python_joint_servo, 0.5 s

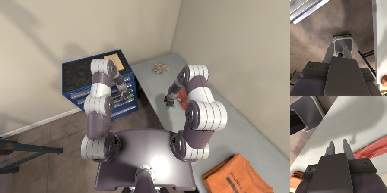R joints 2 26 50 88 -1 17 -79, 404 -202 924, -1 -1 -100, 98 -20 0, 30. L joints 0 60 -2 100 17 24 -28, 482 160 924, -2 -12 -99, -22 -97 12, 30. Torso joints 824. Base. Head 0 57. Camera 13 0 1686, 54 0 -84, 0 -100 0
right.servo_j([0.033, 0.446, 0.868, 1.532, -0.021, 0.300, -1.381])
right.gripper.move(0.030)
left.servo_j([-0.006, 1.043, -0.043, 1.754, 0.295, 0.418, -0.488])
left.gripper.move(0.030)
torso.move(0.824)
base.move(0.000, 0.000, 0.000)
head.move(-0.002, 1.002)

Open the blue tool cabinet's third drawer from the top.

right.servo_j([0.033, 0.381, 0.852, 1.569, -0.019, 0.343, -1.384])
left.servo_j([-0.007, 1.033, -0.037, 1.754, 0.292, 0.423, -0.484])
torso.move(0.803)
